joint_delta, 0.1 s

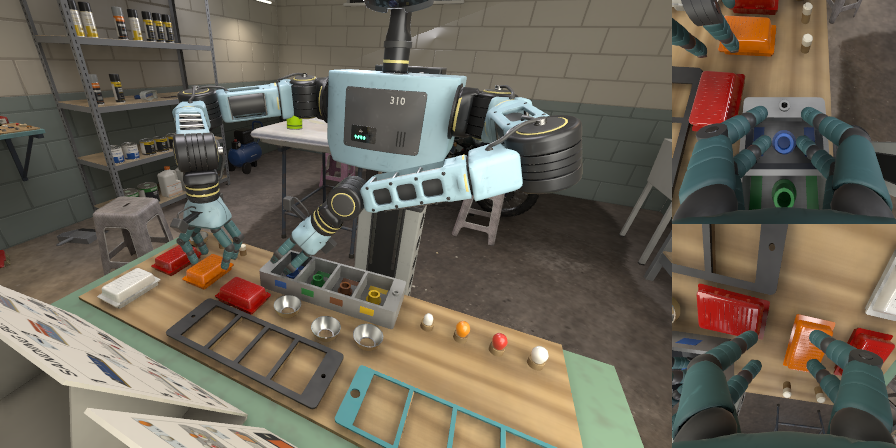R joints 81 52 -89 101 -97 85 -54, 481 -224 85, 0 0 -100, 23 -97 0, 53, tips 19 -35 131, 19 34 131, -19 34 131, -19 -34 131. L joints 89 22 -112 107 -97 31 -91, 390 -100 65, 3 -62 -79, -100 -5 0, 34, tips 18 26 131, 19 -25 132, -19 -22 131, -19 22 131. Torso joints 728. Base. Camera 878 236 464, -81 -37 -47, -43 90 4

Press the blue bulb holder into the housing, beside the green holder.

R500500500500500500500501t500501500i500500500m500500500r500500500 L508504506507509507499488t501494500i500506499m500505500r500495500 B500500500
